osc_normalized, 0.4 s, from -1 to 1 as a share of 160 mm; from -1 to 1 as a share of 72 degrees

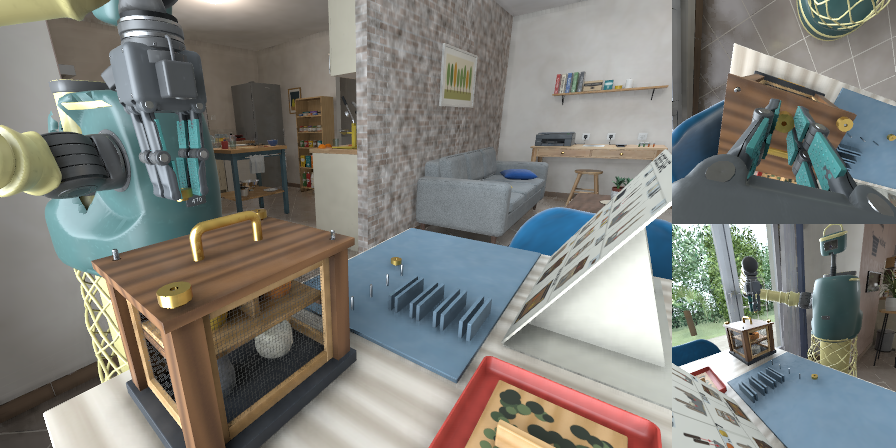R 599 -302 268, 2 0 -100, 16 99 0, 21. Base. Camera 970 -546 328, -49 82 -29, 86 50 -3

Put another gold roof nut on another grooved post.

[-0.137, -0.422, 0.000, 0.001, 0.001, 0.215, 0.79, 0.000, 0.000, 0.000]
